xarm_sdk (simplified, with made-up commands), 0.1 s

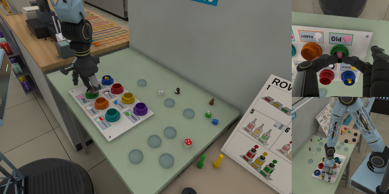R 443 117 40, 0 0 -100, -27 96 0, 9, tips 0 -19 158, 30 100 175, 0 13 160, -30 94 176. Base. Camera 381 -567 548, 35 67 -65, 90 -44 2
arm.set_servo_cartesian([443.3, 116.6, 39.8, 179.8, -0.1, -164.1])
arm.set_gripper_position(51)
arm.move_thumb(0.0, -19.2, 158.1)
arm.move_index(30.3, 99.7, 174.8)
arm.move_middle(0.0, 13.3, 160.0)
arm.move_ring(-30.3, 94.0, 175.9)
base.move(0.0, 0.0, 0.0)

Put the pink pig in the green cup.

arm.set_servo_cartesian([443.3, 116.8, 39.9, 179.9, -0.1, -164.1])
arm.set_gripper_position(0)
arm.move_thumb(0.0, -17.2, 157.1)
arm.move_index(30.3, 99.4, 174.9)
arm.move_middle(0.0, 9.8, 158.5)
arm.move_ring(-30.3, 94.1, 175.9)
base.move(0.1, 0.0, 0.0)
